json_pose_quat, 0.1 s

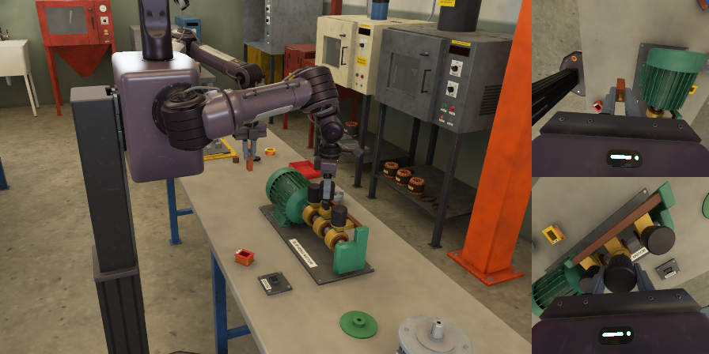R 546 3 227, 0 0 -100, -50 -87 0, 47. L 376 263 272, 0 0 -100, 100 0 0, 15. Base. Camera -99 -1091 850, 34 84 -42, 93 -36 1
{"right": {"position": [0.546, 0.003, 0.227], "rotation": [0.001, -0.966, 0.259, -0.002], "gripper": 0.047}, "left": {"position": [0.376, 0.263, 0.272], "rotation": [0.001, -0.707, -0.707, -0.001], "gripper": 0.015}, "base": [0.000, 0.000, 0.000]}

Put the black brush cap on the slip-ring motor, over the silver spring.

{"right": {"position": [0.546, 0.003, 0.209], "rotation": [0.000, -0.966, 0.259, -0.001], "gripper": 0.037}, "left": {"position": [0.377, 0.263, 0.272], "gripper": 0.008}}
